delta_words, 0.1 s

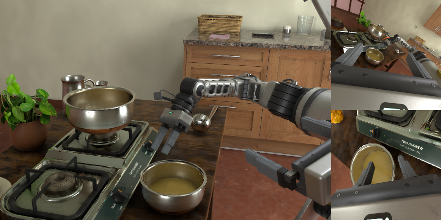R -12 482 919, -46 75 -47, -45 26 85, 60. L 184 241 487, -46 7 88, 85 -26 46, 110. Camera 614, 0 36 93, 100 -1 0

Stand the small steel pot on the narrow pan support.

R left 2 down 12 near 2 close 3
